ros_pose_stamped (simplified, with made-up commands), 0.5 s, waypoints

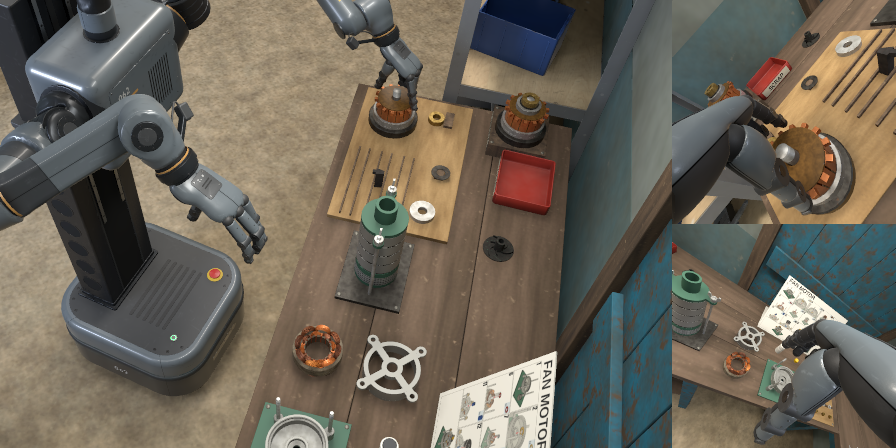R 478 -288 1185, 0 0 -100, 100 0 0, 96, tips 17 -13 122, 29 106 123, 6 107 125, -18 107 121. L 538 425 904, 0 0 -100, -99 16 0, 65, tips 17 9 123, 28 -100 125, 6 -45 71, -13 -42 62. Base. Camera 877 -877 2143, -20 56 -80, 91 41 5
right_pose: {position: {x: 0.4780, y: -0.2881, z: 1.1846}, orientation: {x: -0.707, y: -0.707, z: 0.000, w: 0.000}}
right_gripper: {position: 0.0960}
right_thumb: {thumb_x: 0.0168, thumb_y: -0.0127, thumb_z: 0.1219}
right_index: {index_x: 0.0291, index_y: 0.1060, index_z: 0.1235}
right_middle: {middle_x: 0.0056, middle_y: 0.1070, middle_z: 0.1246}
right_ring: {ring_x: -0.0180, ring_y: 0.1068, ring_z: 0.1211}
left_pose: {position: {x: 0.5375, y: 0.4253, z: 0.9040}, orientation: {x: -0.649, y: 0.761, z: 0.001, w: 0.001}}
left_gripper: {position: 0.0645}
left_thumb: {thumb_x: 0.0165, thumb_y: 0.0086, thumb_z: 0.1232}
left_index: {index_x: 0.0285, index_y: -0.1003, index_z: 0.1254}
left_middle: {middle_x: 0.0056, middle_y: -0.0446, middle_z: 0.0707}
left_ring: {ring_x: -0.0133, ring_y: -0.0415, ring_z: 0.0623}
base: {forward: 0.0000, left: 0.0000, turn_left: 0.000}

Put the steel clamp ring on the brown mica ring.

right_pose: {position: {x: 0.4780, y: -0.2883, z: 1.1845}, orientation: {x: -0.707, y: -0.707, z: 0.000, w: 0.000}}
left_pose: {position: {x: 0.6472, y: 0.2671, z: 0.9206}, orientation: {x: -0.579, y: 0.815, z: 0.002, w: 0.000}}
left_gripper: {position: 0.0653}
left_thumb: {thumb_x: 0.0165, thumb_y: 0.0085, thumb_z: 0.1237}
left_index: {index_x: 0.0285, index_y: -0.1017, index_z: 0.1252}
left_middle: {middle_x: 0.0056, middle_y: -0.0436, middle_z: 0.0747}
left_ring: {ring_x: -0.0134, ring_y: -0.0411, ring_z: 0.0659}
